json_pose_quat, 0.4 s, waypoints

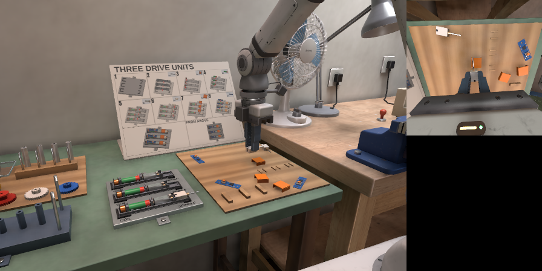R 508 57 902, -2 -3 -100, -99 -12 2, 17. Camera -95 420 1172, 89 -32 -33, -34 -94 0
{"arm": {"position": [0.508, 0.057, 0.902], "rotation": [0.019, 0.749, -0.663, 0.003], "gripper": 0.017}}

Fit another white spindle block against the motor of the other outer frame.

{"arm": {"position": [0.508, 0.202, 0.902], "rotation": [0.050, 0.735, -0.676, -0.004], "gripper": 0.000}}
